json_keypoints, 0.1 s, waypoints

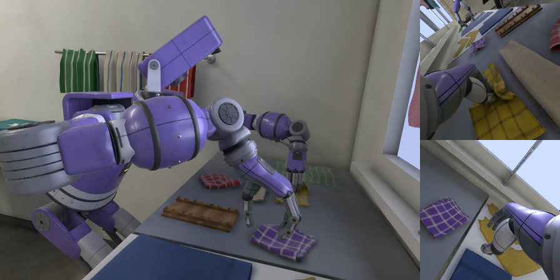R 514 -303 894, 0 0 -100, 100 -5 0, 45, tips 15 17 124, 21 77 126, 4 77 125, -13 77 122. L 591 170 797, 0 0 -100, 5 100 0, 0, tips 14 -39 126, 20 -53 126, 3 -52 127, -13 -47 122. Base. Camera 503 -798 1157, -21 95 -21, 97 23 6
{"right": {"points": [514.3, -302.3, 1014.2, 481.4, -301.0, 894.3, 546.2, -304.1, 894.0], "thumb": [14.8, 17.0, 124.1], "index": [21.1, 76.8, 125.5], "middle": [3.7, 77.0, 125.3], "ring": [-12.8, 77.0, 121.7]}, "left": {"points": [591.0, 169.5, 916.9, 591.8, 179.7, 796.9, 590.9, 159.7, 796.9], "thumb": [13.8, -38.6, 125.8], "index": [20.3, -53.5, 126.4], "middle": [3.4, -52.1, 126.5], "ring": [-12.6, -47.1, 121.6]}, "base": [0.0, 0.0, 0.000]}

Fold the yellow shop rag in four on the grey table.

{"right": {"points": [514.8, -303.1, 1012.9, 482.3, -301.9, 893.1, 546.3, -304.9, 892.8], "thumb": [14.9, 17.3, 124.1], "index": [21.0, 77.2, 125.5], "middle": [3.8, 77.1, 125.2], "ring": [-12.8, 77.1, 121.6]}, "left": {"points": [591.3, 169.3, 914.9, 591.8, 179.7, 794.9, 590.9, 159.7, 794.9], "thumb": [18.4, -72.6, 110.7], "index": [19.4, -33.7, 117.3], "middle": [4.7, -40.6, 120.9], "ring": [-12.6, -47.3, 121.5]}, "base": [0.2, 0.0, 0.000]}
